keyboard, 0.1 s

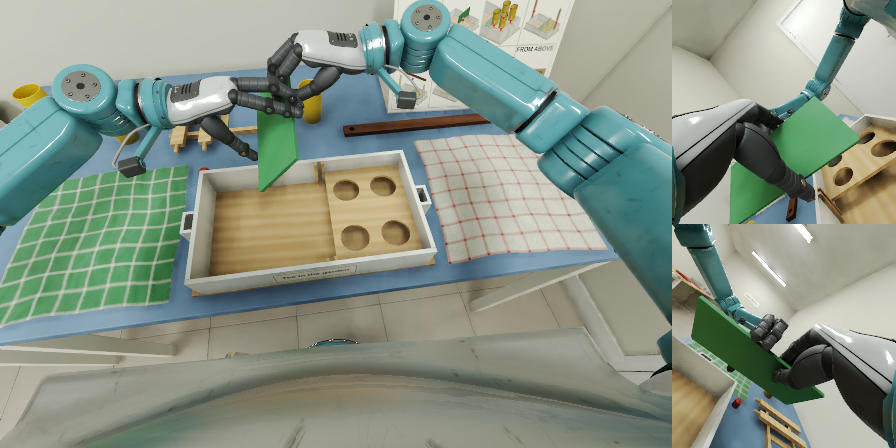R -83 276 376, -70 71 -10, -70 -71 -10, 0, tips 15 41 125, 20 55 125, 5 56 125. L -99 295 318, 70 71 9, -70 71 -9, 96, tips 15 12 123, 21 -106 124, 4 -107 125. Base. Camera 489, 0 88 47, 100 0 0

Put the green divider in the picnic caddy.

L> a7 r7 s1
